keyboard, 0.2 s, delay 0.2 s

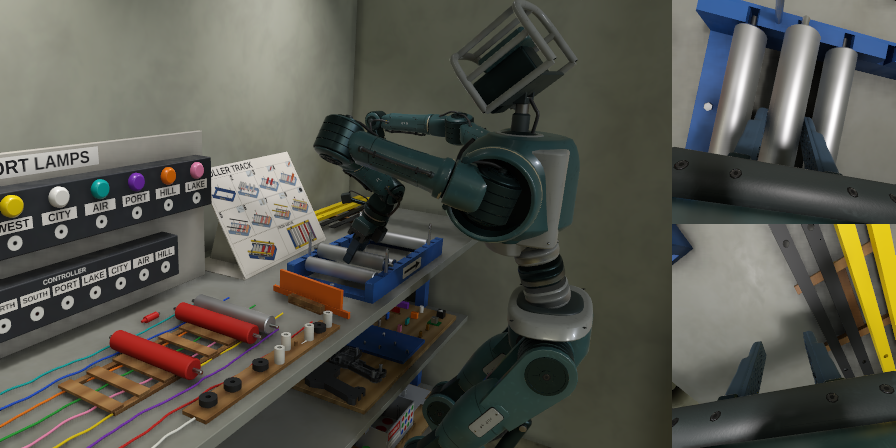R 143 394 1980, 0 100 0, -68 0 73, 44. L 61 482 1440, -38 90 22, 51 0 86, 37. Base. Camera 1365, 1 27 96, 100 -4 0

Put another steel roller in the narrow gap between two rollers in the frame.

L> f4 x13
